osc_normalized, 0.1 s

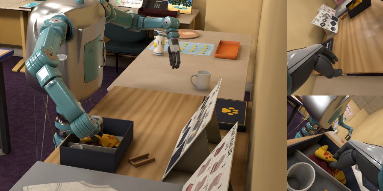R 345 -452 74, -3 42 -91, -7 90 42, 0, tips 14 34 125, 19 49 125, 4 48 125. L 460 288 151, 0 0 -100, -54 84 0, 29, tips 15 -25 124, 21 -69 125, 4 -69 125. Base. Camera 943 -1842 865, -27 89 -38, 95 30 2

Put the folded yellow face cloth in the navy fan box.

[0.000, 0.000, 0.000, 0.000, 0.000, 0.000, 1.00, -0.002, -0.043, 0.011, 0.005, 0.040, 0.012, -0.002, 0.030, 0.002, 0.000, 0.000, 0.000, 0.000, 0.000, 0.000, 0.39, 0.000, 0.000, 0.000, 0.000, 0.000, 0.000, 0.000, 0.000, 0.000, 0.000, 0.000, 0.000]
